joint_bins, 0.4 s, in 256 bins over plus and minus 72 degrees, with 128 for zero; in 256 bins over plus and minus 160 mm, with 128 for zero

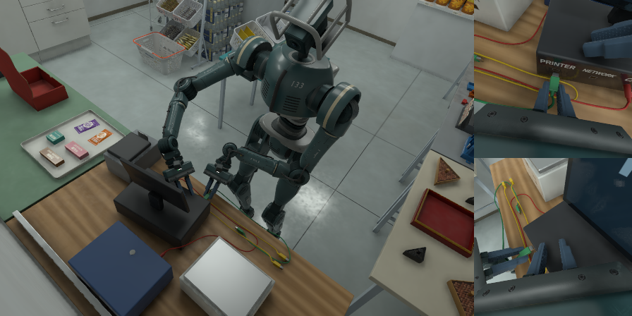R joints 57 31 -73 74 99 -49 -55, 546 -47 101, 13 70 -70, 98 -18 0, 25. L joints 20 -1 -58 90 -27 -86 71, 461 -17 48, 69 17 -70, 23 -97 0, 16. Torso joints 467. Base. Camera 973 499 1080, -54 -41 -74, -69 72 10

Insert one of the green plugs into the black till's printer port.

128 128 128 128 128 128 128 57 130 128 130 125 129 130 127 1 128 128 128 128
